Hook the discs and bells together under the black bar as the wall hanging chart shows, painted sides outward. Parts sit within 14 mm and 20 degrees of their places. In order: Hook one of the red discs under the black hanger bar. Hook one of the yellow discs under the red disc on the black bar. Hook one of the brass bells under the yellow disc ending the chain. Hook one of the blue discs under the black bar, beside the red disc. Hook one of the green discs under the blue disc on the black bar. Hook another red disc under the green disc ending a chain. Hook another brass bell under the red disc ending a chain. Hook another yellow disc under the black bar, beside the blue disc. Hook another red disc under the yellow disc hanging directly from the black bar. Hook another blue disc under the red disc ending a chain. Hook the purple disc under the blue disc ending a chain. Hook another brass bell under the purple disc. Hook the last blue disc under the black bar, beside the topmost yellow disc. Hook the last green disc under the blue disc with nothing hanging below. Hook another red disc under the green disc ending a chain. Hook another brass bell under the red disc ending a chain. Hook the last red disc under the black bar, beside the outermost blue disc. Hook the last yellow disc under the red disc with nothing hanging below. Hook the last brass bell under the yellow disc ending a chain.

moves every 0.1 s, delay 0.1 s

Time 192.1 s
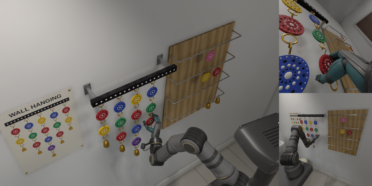C544 R515778491445501583564436543037t513513605i518564605m503561605e559730421

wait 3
Rt500503500i500496500
Rt500501500i500499500
Rt500499500i500501500m500501500
Rt500499500i500501500m500502500
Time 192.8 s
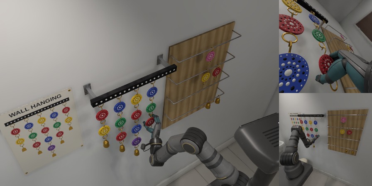C544 R515779491444501583564436543041t512511605i518566606m503562605e559730421

Rt500498500i500502500m500503500
R501500500t500498500i500502500m500503500
R505500494t500495500i500506500m500507500
R510500487t501489500i500512500m500513500
R517499477t500485500i500514500m500517500
R524500472t500490500i500510500
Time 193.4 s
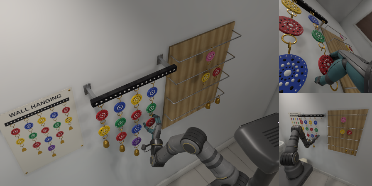C544 R517779488444501583564436543057t513504605i518575606m503572606e559729420

R535504478i500504500
R544509492
R552515511t500501500
R555519525500501501500
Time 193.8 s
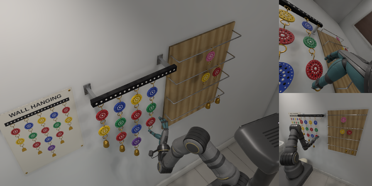C544 R526780482444501583563436543073t512496605i518582606m503582605e561726419

R557522533498501503500
R557523536496501505500
R557523537495500508500
R557523537494500509500
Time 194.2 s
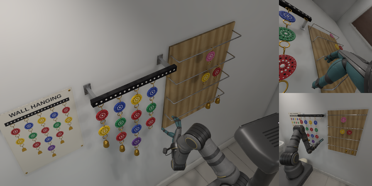C544 R544787491444501583565438544072t512497605i518582606m503582605e563729426

R557523537493500511500e513515526
R557523537492501512500
R557522537491501513500
R557522537491501513500
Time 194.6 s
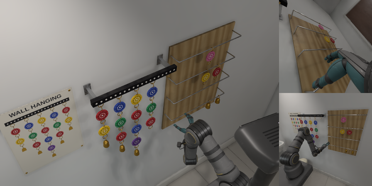C544 R565796506444500583573452549072t512497605i518582606m503582605e569736438

R557523536491500513500
R557523536491500513500
R557522536491500513500
R557522536491500513500
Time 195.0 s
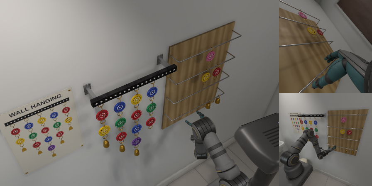C544 R584803518444500583579469553072t512497605i518582606m503582605e578741447

R556522536491500513500
R555523537491501512500
R550521537492501511500e527519515
R545519536492501510500e525520513
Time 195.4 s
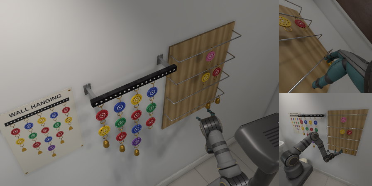C544 R600810529444500583582484555072t512497605i518582606m503582605e586746452

R536516532494500509500e521518510
R528512528495500507500
R519509521497500505500
R512506515
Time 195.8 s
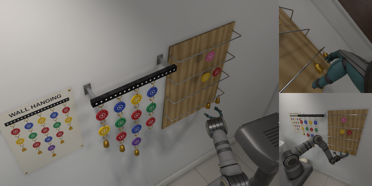C544 R614816542444500583583498556072t512497605i518582606m503582605e595754456

R506503508
R503501504
hold
hold
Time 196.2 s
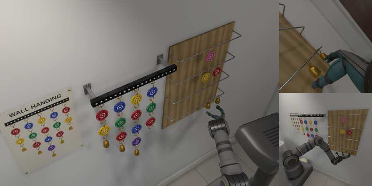C544 R617818545444500583583500556072t512497605i518582606m503582605e596755457

hold
hold
hold
R499500500
R498500500
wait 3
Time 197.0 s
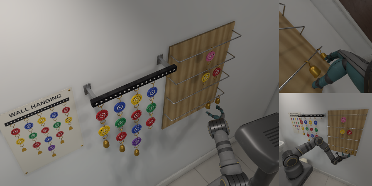C544 R616818545444500583583500556072t512497605i518582606m503582605e596755457

R497499504t500501500i500499500m500498500
R494499509t500507500i500493500m500492500
R491499515t500510500i500490500m500488500
R489500517t500510500i500490500m500488500
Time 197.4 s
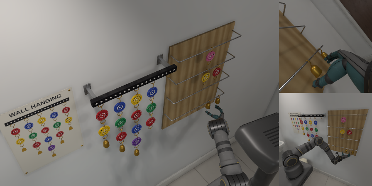C544 R615818546444500583583500556064t513501605i518578606m503577605e596755457

R490500515t500508500i500492500m500495500
R493500511t500502500i500497500m500496500
R496499507t500502500i500497500
Rt500499500i500500499m500499500
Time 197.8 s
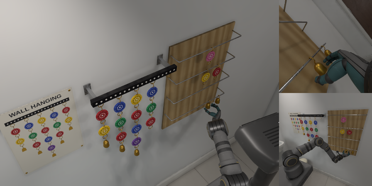C544 R612818551444500583583500556047t513509605i518569606m503569605e595757457

Rt500502499i500498499m500499499
Ri500499500
Rt500503500i500497500m500498500
Rt500501500i499500500m500500501
Rt500505500i500495500m500495500
R500500500t500510500i500490500m500490500
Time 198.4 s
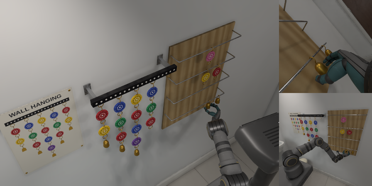C544 R612818551444500583583500556043t513512605i518566605m503567605e595757457

Rt500512500i500488500m500488500
Rt500511500i500489500m500489500
Rt500503500i500495500m500497500
Rt500502499i500499499m500499499
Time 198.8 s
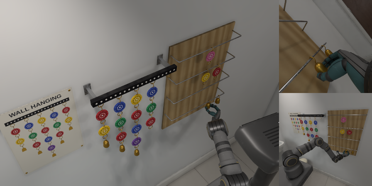C544 R612818551444500583583500556025t513519605i518556606m503557606e595757457

Rt500504499i500499499
hold
R500498500t500507499i500496500m500497500
R500494499t500506499
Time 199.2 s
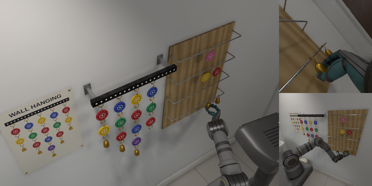C544 R612818551444500583583500556025t513519605i518556605m503557605e595757457

R503491496
R506491490
R510493482
R512496472
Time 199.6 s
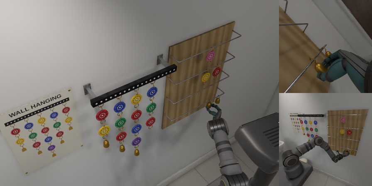C544 R613815549444500583583500556025t513519605i518556606m503557606e595755457

R502496465e493483494
R481494460e483479491
R460493458500500500500e475476487
R447491459e472474484
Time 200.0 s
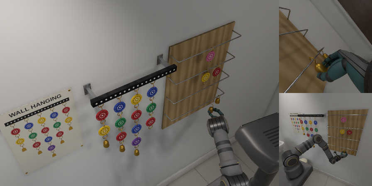C544 R612814538444500583583500556025t513519605i518556606m503557606e594750455

R442492460e471476482
R440491461
R439491461
R439491461
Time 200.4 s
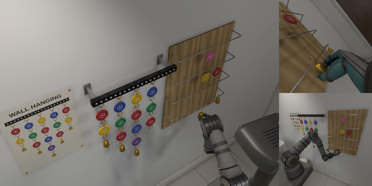C544 R591811523445500583583500555025t513519605i518556606m503557606e582740448

R439492461
R439492461
R439492461
R439491461
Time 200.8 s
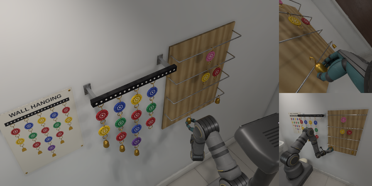C544 R574808511445500583583500555025t513519605i518556606m503557606e577735442

R440491461
R440491461
R440491462
R440491462
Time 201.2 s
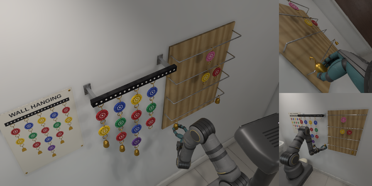C544 R551805496445500583583500555025t513519605i518556606m503557606e568731433

R442492464
R445492466
R452493471
R459493476
